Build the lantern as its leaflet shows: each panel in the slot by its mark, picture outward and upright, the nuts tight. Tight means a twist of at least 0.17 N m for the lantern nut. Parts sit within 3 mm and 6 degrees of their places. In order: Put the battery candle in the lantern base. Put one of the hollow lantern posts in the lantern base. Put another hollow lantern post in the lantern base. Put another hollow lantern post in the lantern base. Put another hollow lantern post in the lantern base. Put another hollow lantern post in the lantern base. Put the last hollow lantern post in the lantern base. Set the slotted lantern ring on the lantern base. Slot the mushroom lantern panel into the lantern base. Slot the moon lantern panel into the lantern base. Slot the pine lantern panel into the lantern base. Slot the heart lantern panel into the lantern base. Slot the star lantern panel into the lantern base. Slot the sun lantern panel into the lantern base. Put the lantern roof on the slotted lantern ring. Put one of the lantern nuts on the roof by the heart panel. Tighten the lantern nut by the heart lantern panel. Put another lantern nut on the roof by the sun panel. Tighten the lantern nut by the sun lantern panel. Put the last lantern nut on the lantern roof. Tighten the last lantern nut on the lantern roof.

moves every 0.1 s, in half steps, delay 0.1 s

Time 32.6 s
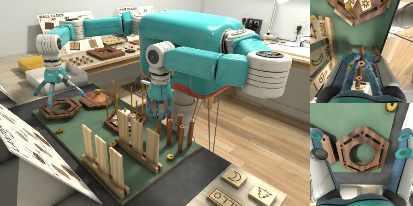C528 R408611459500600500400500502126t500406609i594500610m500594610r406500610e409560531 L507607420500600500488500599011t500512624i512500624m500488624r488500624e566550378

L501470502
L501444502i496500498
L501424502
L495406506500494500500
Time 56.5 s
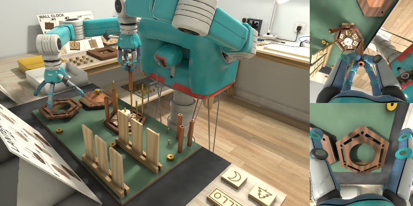C528 R408611459500600500400500502126t500406609i594500610m500594610r406500610e409560531 L480580460500600500451500587010t500511624i512500623m500487623r488500623e526524404

L504550502
L501552502
L501554502i497499498r504499498
L501554502i497499498r504499498
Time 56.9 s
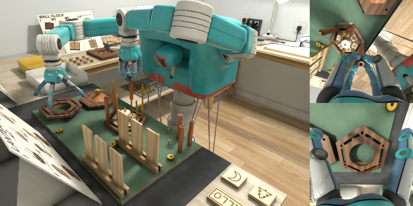C528 R408611459500600500400500501126t500406609i594500610m500594610r406500610e409560531 L480592460500600500451500587010t500511624i512500624m500487623r488500623e524530403

L501550502i497499498r504499498
L501540502i497499499r503499499
L501526502i497499499r503499499
Li497499499r503499499
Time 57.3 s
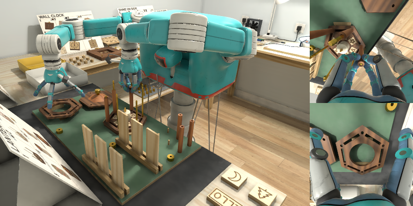C528 R408611459500600500400500501126t500406609i594500610m500594610r406500610e409560531 L480602460500600500451500587010t500511624i512500623m500487623r488500623e522535403

Li497499499r503499499
Li497499499r503499498
Li497499499r504499498
Lt500499499i498499499m500502499r502499499
Lt500501500i500500499m500501500r500500501
Lt500502500i502500500m500499500r498500500
Lt500503500i503500500m500497500r497500500
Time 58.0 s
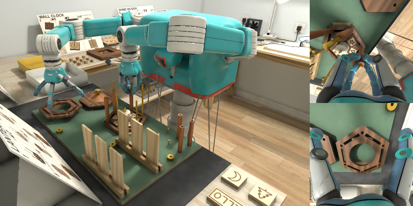C528 R408611459500600500400500502126t500406609i594500610m500594610r406500610e409560531 L480603461500600500451500587012t500512624i513500623m500486624r487500624e522535403

Lt500504500i504500500m500496500r496500500
Lt500507500i505500500m500494500r494500500
Lt500505500m500497500r496500500
Lr498500500
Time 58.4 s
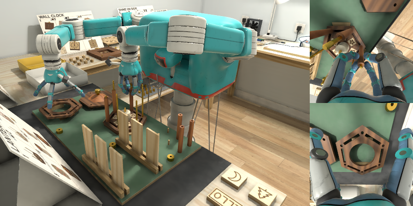C528 R408611459500600500400500501126t500406609i594500610m500594610r406500610e409560531 L480603461500600500451500587023t500518624i517500623m500481623r482500623e522535403

hold
hold
L503482500
L502452499e508468504
L505420497500496500500
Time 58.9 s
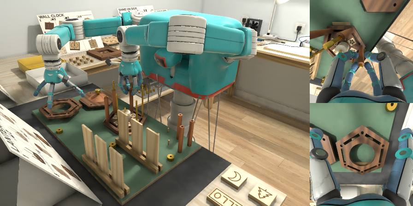C528 R408611459500600500400500501126t500406609i594500610m500594610r406500610e409560531 L480600460500600500451500587024t500519624i518500623m500481623r481500623e523532403

L511392492500492500500
L536408472500476500500
L567456442500452500500
L590498423500438500500
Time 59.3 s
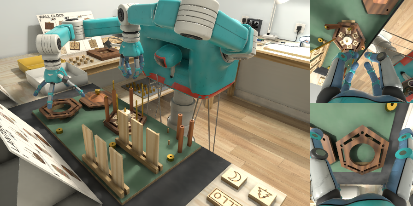C528 R408611459500600500400500502126t500406609i594500610m500594610r406500610e409560531 L485582456500600500440500580024t500519624i518500623m500481623r481500623e534522398

L596518417500434500500
L597526419499432498500e618498445
L597528419499432498500
L597526419500432500500
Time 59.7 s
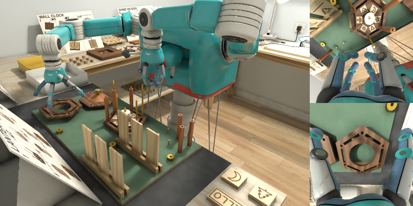C528 R408611459500600500400500501126t500406609i594500610m500594610r406500610e409560531 L505587438500600500409500541024t500519624i518500623m500481623r481500623e560522386

L597526419500432500500
L578534434499444498500
L550548460499466498500
L523542481499484498500
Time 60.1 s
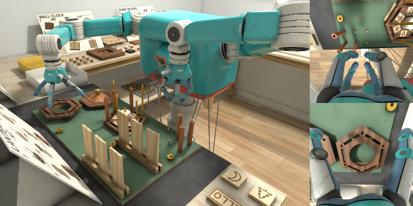C528 R409611459500600500400500501126t500406609i594500610m500594610r406500610e409560531 L523594422500600500400500498024t500519624i518500623m500481623r481500623e583528381

L508518494
hold
hold
hold
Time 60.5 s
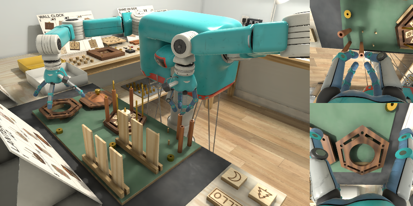C528 R408611459500600500400500502126t500406609i594500610m500594610r406500610e409560531 L525599421500600500400500493024t500519624i518500623m500481623r481500623e584529381

hold
L500496500
hold
L500496500
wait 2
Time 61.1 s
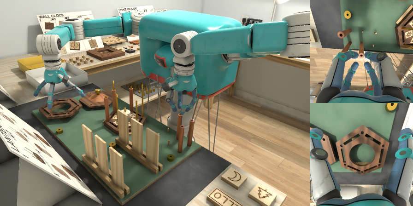C528 R408611459500600500400500502126t500406609i594500610m500594610r406500610e409560531 L525598420500600500400500493024t500519624i518500623m500481623r481500623e584529381

hold
L501514502
L501532502e489512495
L501536502e487516495
L501530502e489514495
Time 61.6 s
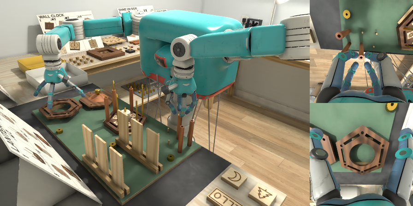C528 R408611459500600500400500502126t500406609i594500610m500594610r406500610e409560531 L525603420500600500400500493024t500519624i518500623m500481623r481500623e582531380

L501516502
hold
hold
L501496502
Lt500495500i496500500m500505500r504500500
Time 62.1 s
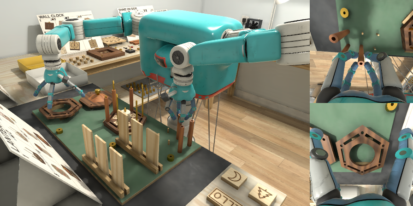C528 R408611459500600500400500502126t500406609i594500610m500594610r406500610e409560531 L525607420500600500400500493024t500519624i518500623m500481623r481500623e581532380

Lt500494500i495500500r505500500
Lt500494500i495500500m500506500r505500500
Lt500494500i495500500m500506500r506500500
Lt500494500i495500500m500506500r506500500
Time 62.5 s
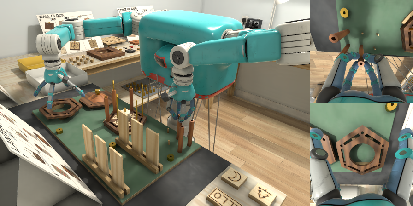C528 R408611459500600500400500502126t500406609i594500610m500594610r406500610e409560531 L525607420500600500400500494012t500512624i514500623m500486624r486500624e581532380

Lt500499499i494500499m500501499r506500499
Lt500496498i495500498m500506497r504500498
Lt500496497i496500497r504500497
hold
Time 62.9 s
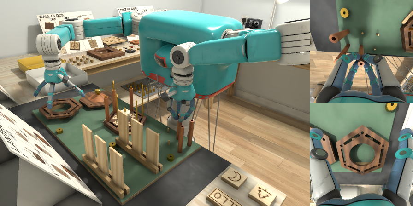C528 R408611459500600500400500501126t500406609i594500610m500594610r406500610e409560531 L525607420500600500400500493011t500511624i512500624m500487624r488500624e581532380

hold
L501494502
L501478502
L500454503
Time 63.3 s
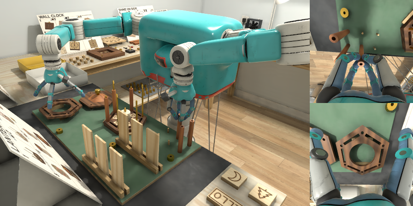C528 R408611459500600500400500501126t500406609i594500610m500594610r406500610e409560531 L525605420500600500400500494010t500511623i512500623m500487624r488500623e582531380

L492430503500506500500
L478414503500514500500
L441416507500534500500
L409424513500554500500
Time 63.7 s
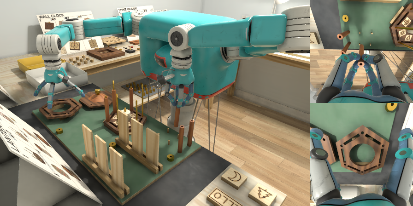C528 R409611459500600500400500502126t500406609i594500610m500594610r406500610e409560531 L518589421500600500400500506010t500511623i512500623m500487624r488500623e579525382

L394430517500564500500e401478516
L393432515500566500500e401480524
L396432515500566500500e403484530
L394432517500566500500e407488534
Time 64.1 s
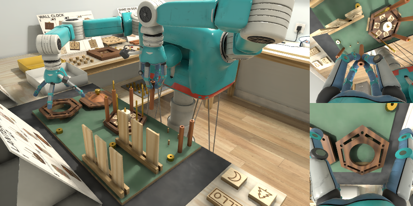C528 R408611459500600500400500502126t500406609i594500610m500594610r406500610e409560531 L495575424500600500415500552010t500511623i512500623m500487624r488500623e557521387

L393432515501566502500
L398438516501562502500
L423466513498548501500
L450496509498532501500
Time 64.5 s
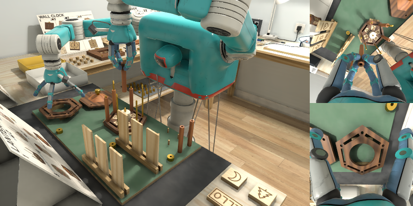C528 R408611459500600500400500502126t500406609i594500610m500594610r406500610e409560531 L474564428501600500445500583010t500511623i512500623m500487624r488500623e539520396

L477506502500516503500
hold
L501498502
hold
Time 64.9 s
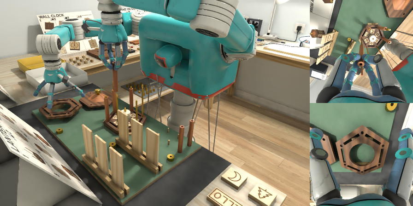C528 R408611459500600500400500501126t500406609i594500610m500594610r406500610e409560531 L471565428500600500451500587010t500511623i512500623m500487624r488500623e536521397

hold
hold
hold
L504498502
hold
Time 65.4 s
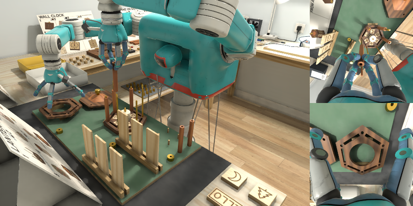C528 R408611459500600500400500502126t500406609i594500610m500594610r406500610e409560531 L471565428500600500451500587010t500511623i512500623m500487624r488500623e536521397

hold
hold
L503504500
L504512499
L504512499
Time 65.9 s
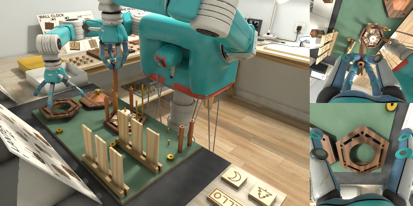C528 R408611459500600500400500502126t500406609i594500610m500594610r406500610e409560531 L471566428500600500451500587010t500511623i512500623m500487624r488500623e537522396

L502508499
L500506500
L501506502
hold
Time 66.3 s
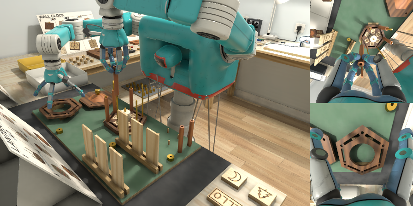C528 R408611459500600500400500501126t500406609i594500610m500594610r406500610e409560531 L471568428500600500451500587010t500511623i512500623m500487624r488500623e537523396

hold
hold
L501516502
L500534503
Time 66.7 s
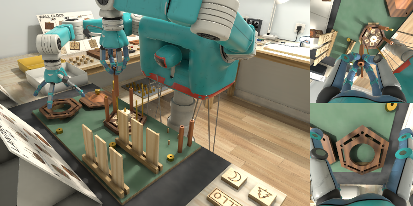C528 R408611459500600500400500502126t500406609i594500610m500594610r406500610e409560531 L471569428499600500451500587010t500511623i512500623m500487624r488500623e537523396

L501546504
L499548506
L501554504
L501556502
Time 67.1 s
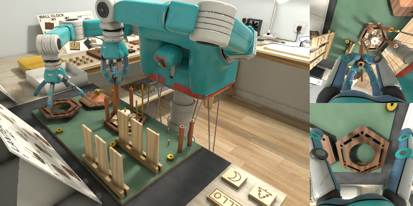C528 R408611459500600500400500502126t500406609i594500610m500594610r406500610e409560531 L471580428500600500451500587010t500511623i512500623m500487624r488500623e536529394

L501558502
L500558500
L501558502e495522496
L503556500e493524497
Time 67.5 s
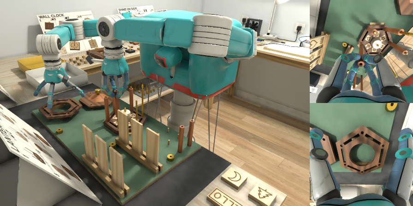C528 R408611459500600500400500502126t500406609i594500610m500594610r406500610e409560531 L471593428500600500451500587010t500511623i512500623m500487624r488500623e534535393

L503546500
L503536500
L500518500
hold
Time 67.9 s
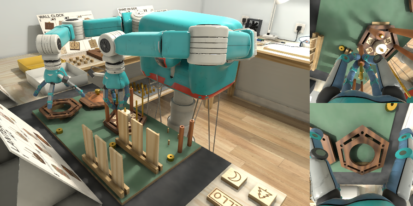C528 R408611459500600500400500502126t500406609i594500610m500594610r406500610e409560531 L471602428500600500451499587010t500511623i512500623m500487624r488500623e534539392

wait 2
Lt500499500i498500500m500503499r502500500
Lt500501500i500500501m500501500r501500500
Lt500501500i501500500m500498500r499500500
Lt500502499i503500499m500497499r497500499
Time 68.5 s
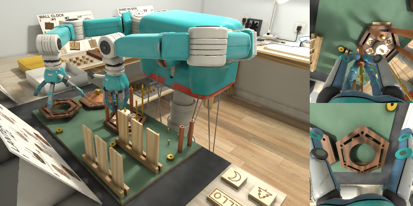C528 R408611459500600500400500502126t500406609i594500610m500594610r406500610e409560531 L471603428499600500451499587012t500512624i513500624m500487624r488500624e534539392

Lt500504499i504500499m500496499r496500499
Lt500506500i506500500m500494500r494500500
Li504500500m500496500
hold
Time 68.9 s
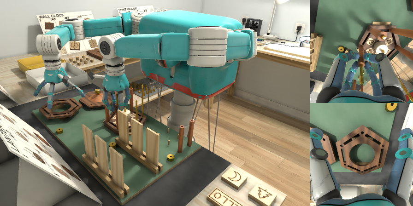C528 R408611459500600500400500501126t500406609i594500610m500594610r406500610e409560531 L471603428500600500451499587021t500517623i518500623m500482623r483500623e534539392

L501482502r499500500
L501454502
L504422499500498500500
L510398497500494500500
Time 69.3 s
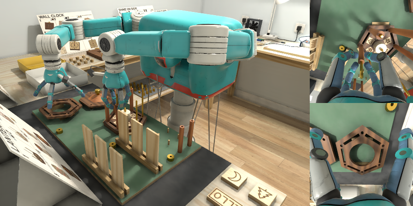C528 R408611459500600500400500501126t500406609i594500610m500594610r406500610e409560531 L471597428500600500451499587024t500519623i519500623m500481623r481500623e535535392

L536412484500480500500
L573456468499458498500
L601500455499442498500
L610526451500436500500e607494458
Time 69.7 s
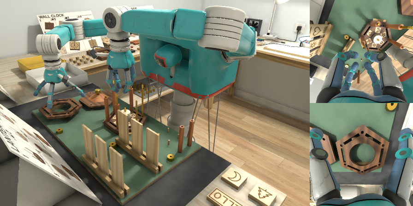C528 R408611459500600500400500502126t500406609i594500610m500594610r406500610e409560531 L482583423500600500433500574024t500519623i519500623m500481623r481500623e549528387

L608534452500436500500
L606534452502436499500
L607536451502436499500
L607536451499436498500
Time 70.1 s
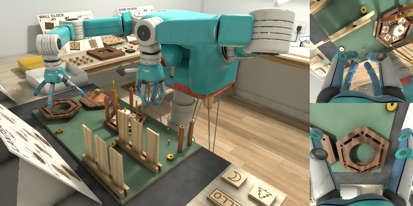C528 R408611459500600500400500501126t500406609i594500610m500594610r406500610e409560531 L505591412500600500406500535024t500519623i519500623m500481623r481500623e574529381

L597532458499442498500
L577524467499454498500
L549514480499472498500
L521504492500488500500
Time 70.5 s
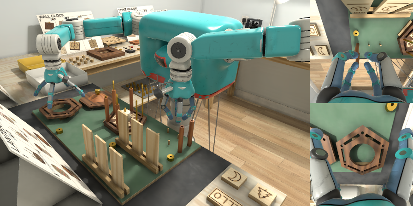C528 R409611459500600500400500501126t500406609i594500610m500594610r406500610e409560531 L523598403500600500400500496024t500519623i519500623m500481623r481500623e592531381

hold
hold
hold
hold
hold
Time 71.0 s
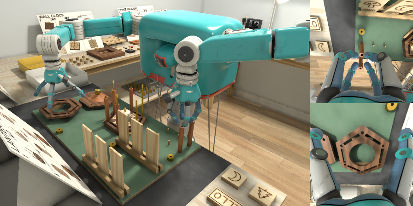C528 R408611459500600500400500502126t500406609i594500610m500594610r406500610e409560531 L525598403500600500400500493024t500519623i519500623m500481623r481500623e593532381

hold
L500494500
hold
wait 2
L501516502
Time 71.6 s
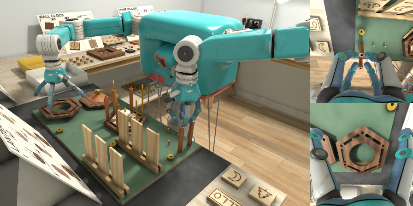C528 R408611459500600500400500502126t500406609i594500610m500594610r406500610e409560531 L525598402500600500400500494024t500519623i519500623m500481623r481500623e593531381

L501536504e492508496
L501540502
L501530502
L501516502
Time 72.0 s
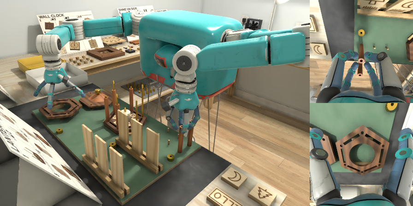C528 R408611459500600500400500502126t500406609i594500610m500594610r406500610e409560531 L524606403500600500400500493024t500519623i519500623m500481623r481500623e591534380

hold
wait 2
Lt500494500i496500500m500505500r505500500
hold
Lt500494500i496500500m500505500r505500500
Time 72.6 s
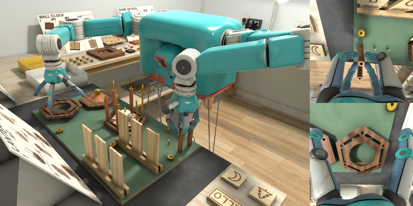C528 R408611459500600500400500502126t500406609i594500610m500594610r406500610e409560531 L524607403500600500400500494019t500516624i517500623m500483623r483500623e591534380

Lt500494500i495500500m500506500r505500500
Lt500494500i495500500m500506500r505500500
Lt500499499i495500500m500501499r505500500
Lt500497498i498500499m500504498r502500499
